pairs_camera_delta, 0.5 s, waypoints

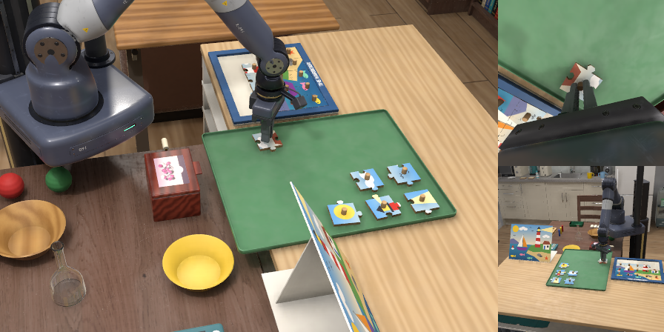R 44 -77 1575, -3 75 66, -35 61 -71, 11. Base. Camera 1011, 3 -75 -66

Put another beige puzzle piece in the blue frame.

position x=+1 y=-18 z=-10 rotation rx=+0.1 ry=+0.1 rz=-0.1 grip=-11 | base forward=+0 left=+0 turn_left=+0.0
